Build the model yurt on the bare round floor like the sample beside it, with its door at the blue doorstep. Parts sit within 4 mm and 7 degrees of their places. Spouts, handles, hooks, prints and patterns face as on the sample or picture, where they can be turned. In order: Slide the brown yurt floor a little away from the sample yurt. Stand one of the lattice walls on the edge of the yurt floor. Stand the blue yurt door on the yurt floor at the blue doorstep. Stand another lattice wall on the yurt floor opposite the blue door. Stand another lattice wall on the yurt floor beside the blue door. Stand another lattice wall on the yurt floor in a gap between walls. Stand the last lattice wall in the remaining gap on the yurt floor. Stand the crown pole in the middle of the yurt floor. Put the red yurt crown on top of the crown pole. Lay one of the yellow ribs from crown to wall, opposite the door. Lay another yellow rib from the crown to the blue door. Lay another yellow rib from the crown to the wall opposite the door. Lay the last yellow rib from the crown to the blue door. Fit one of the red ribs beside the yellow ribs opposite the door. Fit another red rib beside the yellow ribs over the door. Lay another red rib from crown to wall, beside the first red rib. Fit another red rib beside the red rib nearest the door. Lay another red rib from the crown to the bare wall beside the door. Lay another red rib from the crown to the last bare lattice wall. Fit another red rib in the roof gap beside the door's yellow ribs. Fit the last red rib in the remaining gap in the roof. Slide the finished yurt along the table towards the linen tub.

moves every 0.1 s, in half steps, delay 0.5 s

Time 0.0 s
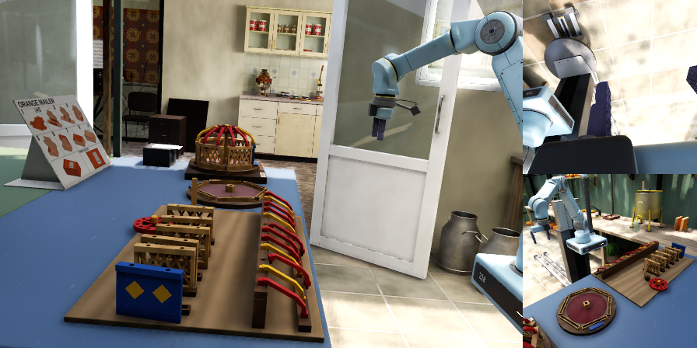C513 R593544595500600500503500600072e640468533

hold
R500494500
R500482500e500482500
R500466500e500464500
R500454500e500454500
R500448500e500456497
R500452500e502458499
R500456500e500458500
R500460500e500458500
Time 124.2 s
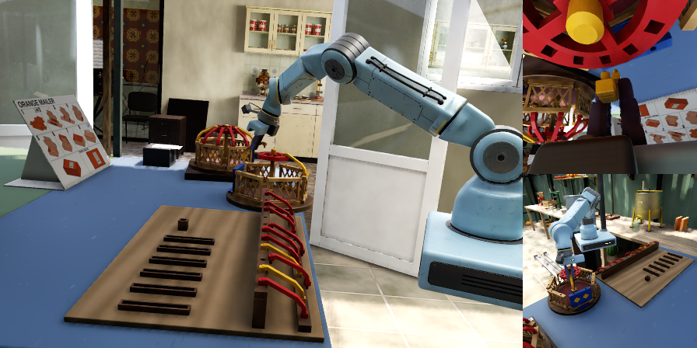C513 R498562615467593517455500411009e550488536

R495508504499502498500
R495510504
R495510504499502498500
R495510504499502498500
R495510504499502498500
R497510503
R498510501
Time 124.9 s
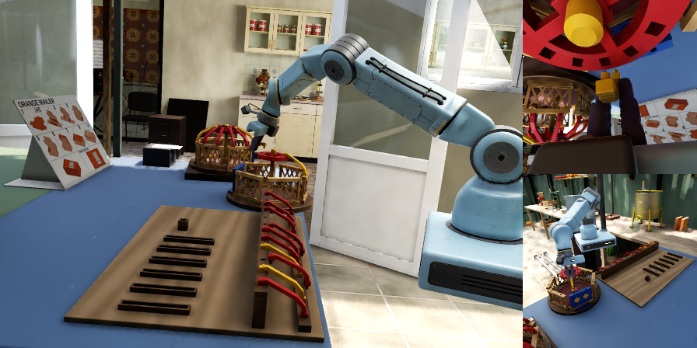C513 R498563615467593517455500411009e550489537

R500512500
R500512500
R500510500
R500506500
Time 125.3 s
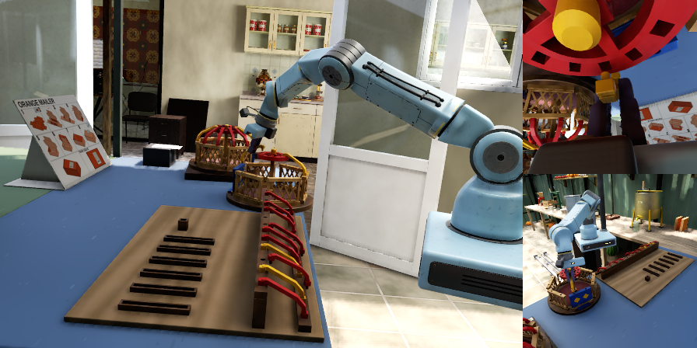C513 R497565616469594516454500411009e549492538

hold
R500502500499500498500
hold
hold
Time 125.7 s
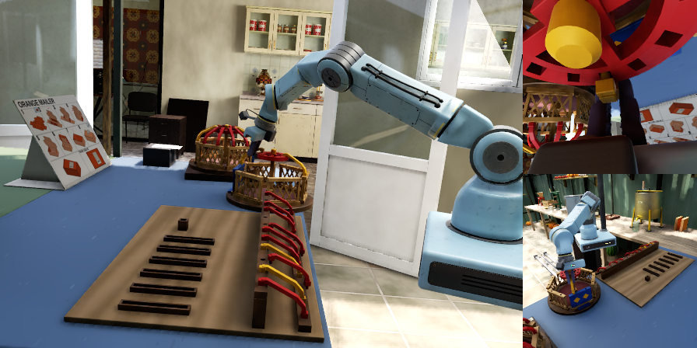C513 R497567616469594516454500411009e549493538

R500502500500500500510
R500502500500500500508
hold
hold
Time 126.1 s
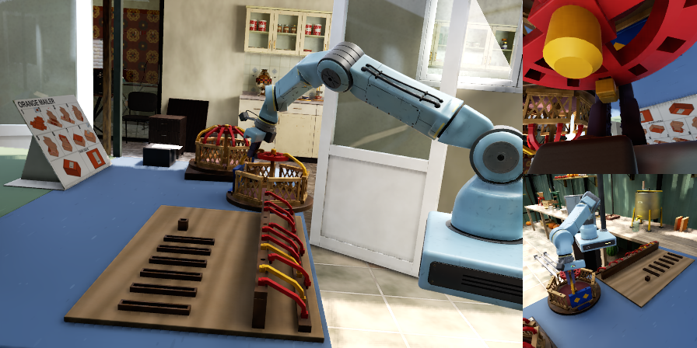C513 R497568616469594516454500411009e549494539

hold
hold
R501492502
R503482503
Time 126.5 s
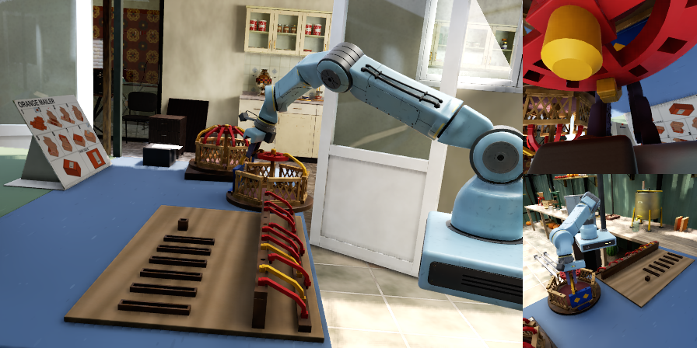C513 R497568616469594516454500411017e549494539

R503464503
R500450497500498500500
R502448472500484500500
R505458445500468500500
R507476417500452500500
R508496400500440500500
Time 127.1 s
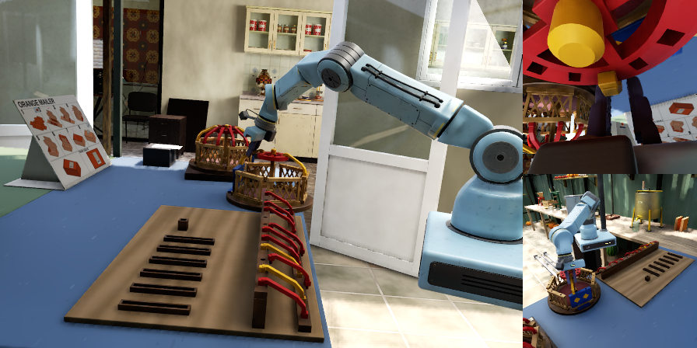C513 R497566616469594516454500411017e549493539

R508508390500434500500
R511512390500434500500
R511512387500434500500
R512512389500434500500
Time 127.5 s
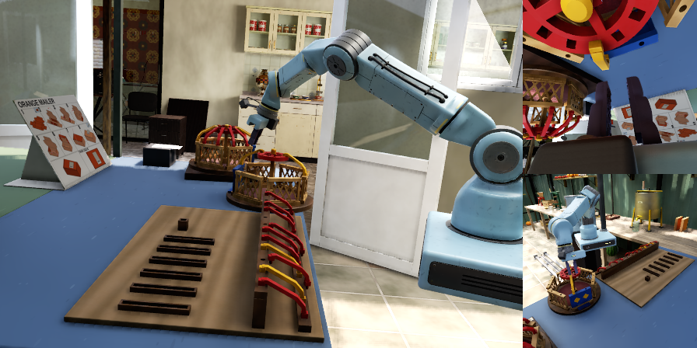C513 R498555608466593511469500405017e553481533

R512514392500434500500
R512514389499434498500
R512514389499436498500
R512514389499434498500
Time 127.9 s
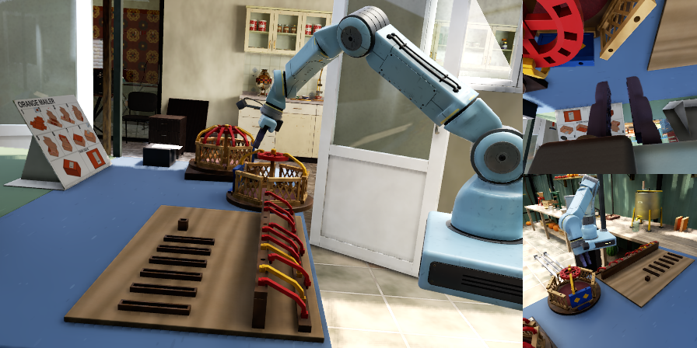C513 R500557588464593496511500401017e558472528

R513514393500434500500
R515514392500434500503
R514512395499436498500
R515512392499434498500
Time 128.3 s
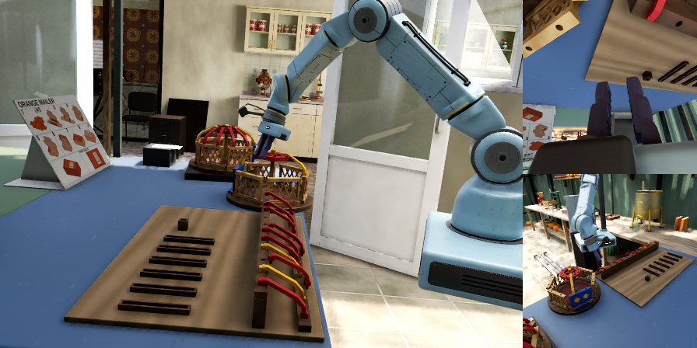C513 R502559564470593480556500417017e562464524

R515514392499436498500
R514514395499436498500
R516512396500436500500
R516512393498434501500
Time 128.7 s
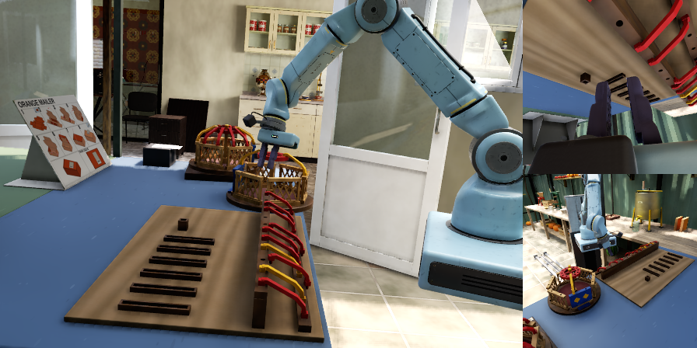C513 R505562540483593468589500454019e564461519

R514512398499436498500
R514514398499436498500
R514512398500436500500
R514512398500436500500
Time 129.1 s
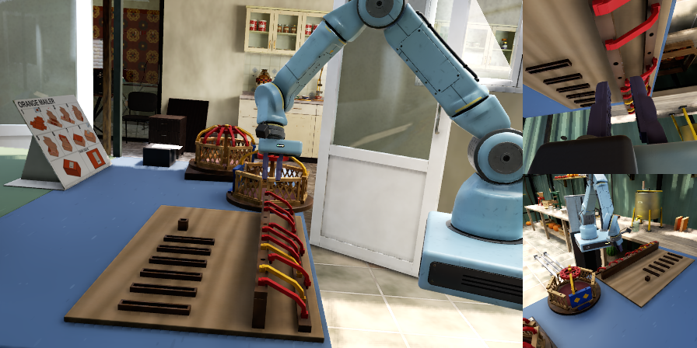C513 R508565517501593463600500502020e562460512

R513512396500436500500
R511512400502436499500
R513512402500436497500
R512514404499440498500
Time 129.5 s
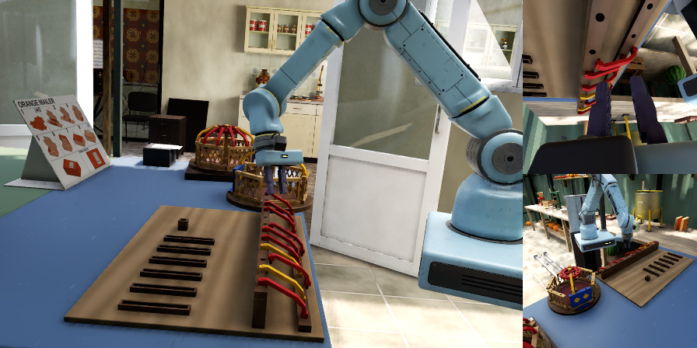C513 R512567494519593467587500549020e559461503

R512516416500446500500
R508514430500454500500
R507518447500466500500
R504520462500476500500
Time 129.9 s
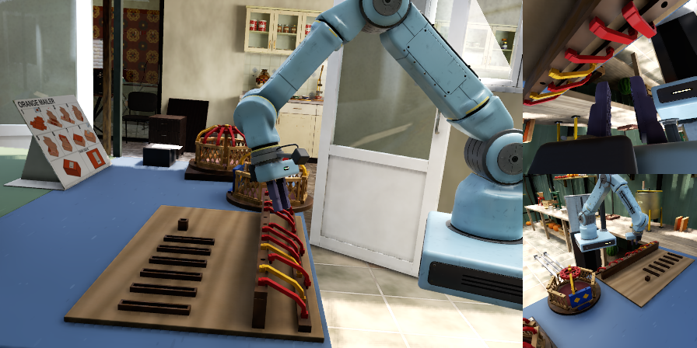C513 R515570472532593480553500585020e556464490

R501518480500488500500
R498512494
hold
R501502502
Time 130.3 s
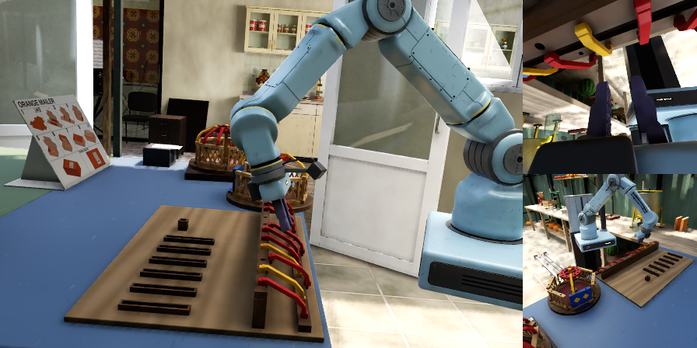C513 R517573453538592495514500599020e552469478

hold
hold
R497508508
R496518517
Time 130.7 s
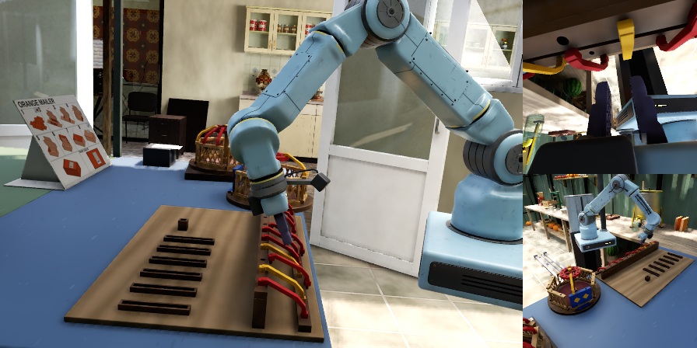C513 R517577448539592499503500600020e551472474

R496528520
R496534514501500502500
R498534510
R500530506
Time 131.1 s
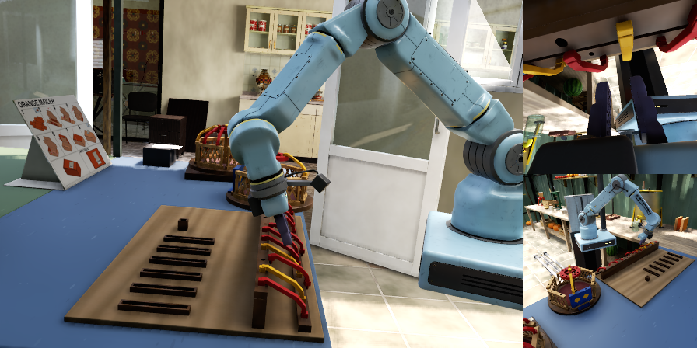C513 R518577448539592499503500600020e551472474

R500518503
R498510501
hold
hold
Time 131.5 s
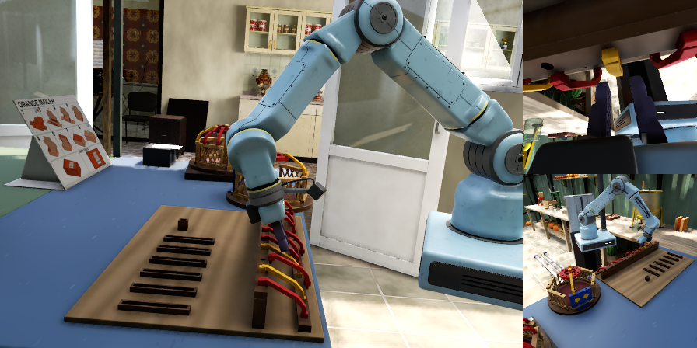C513 R517582452538592499503499600020e548475476

R500500500500500500480
hold
hold
hold
